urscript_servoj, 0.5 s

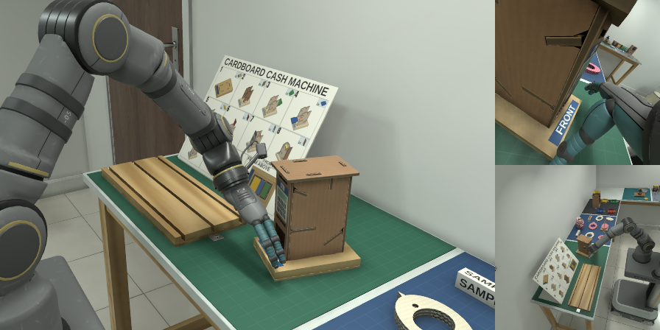R joints -27 34 -4 101 -42 66 161, 485 44 17, 32 -10 -94, -28 -96 0, 81, tips 13 -31 89, 18 110 90, 4 111 91. Torso joints 487. Base. Camera 34 -547 473, 52 76 -38, 83 -56 3
servoj([-0.4678, 0.5884, -0.0702, 1.7608, -0.7268, 1.1436, 2.8100])
rq_move(0)
set_thumb([0.013, -0.031, 0.089])
set_index([0.018, 0.110, 0.090])
set_middle([0.004, 0.111, 0.091])
set_torso([0.487])
set_base([0.000, 0.000, 0.0000])

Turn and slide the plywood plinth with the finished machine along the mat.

servoj([-0.4331, 0.6647, -0.0440, 1.7215, -0.7552, 1.1158, 2.8388])
set_thumb([0.012, -0.031, 0.089])
set_torso([0.485])
